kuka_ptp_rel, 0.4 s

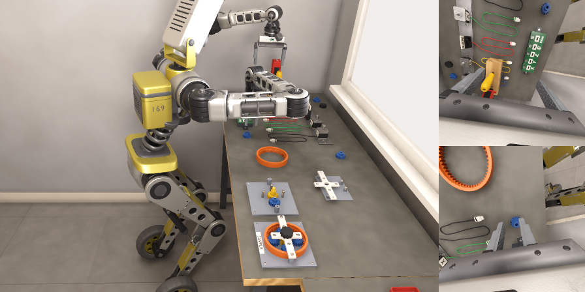R joints 96 30 -91 122 -84 90 23, 326 -64 88, 0 -1 -100, -93 36 0, 30. L joints 120 23 -99 70 -66 102 -66, 499 129 270, 1 0 -100, -92 39 0, 110. Torso joints 318. Base. Camera -356 -1249 773, 36 78 -51, 92 -39 4

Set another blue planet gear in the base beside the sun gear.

R: PTP_REL {A1 -1.33, A2 -6.37, A3 -0.90, A4 -5.12, A5 -1.71, A6 -0.92, A7 1.52}
